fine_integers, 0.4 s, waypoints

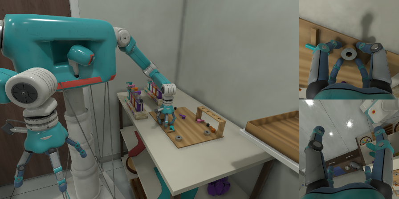R 485 -202 214, 0 0 -100, 0 100 0, 126, tips 0 -73 123, 72 0 123, 0 72 123, -72 0 123. L 303 416 26, 0 0 -100, -69 -73 0, 47, tips 0 31 123, 31 0 123, 0 -30 123, -31 0 123. Base. Camera 867 -232 542, -68 62 -40, 66 75 4
48505,-20168,21385,-5,-31396,-2,12610,0,-7263,12318,7240,0,12327,0,7247,12324,-7241,0,12327,30308,41583,2554,29172,-11639,35,4738,0,3061,12347,3120,0,12349,0,-3017,12285,-3059,0,12321,0,0,0

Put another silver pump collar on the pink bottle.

48501,-20168,21394,-6,-31404,1,12610,0,-7253,12323,7235,0,12329,0,7235,12329,-7235,0,12329,30316,41585,2169,29176,-11646,56,4220,0,2461,12347,2520,0,12349,0,-2617,12286,-2559,0,12321,8,2,0
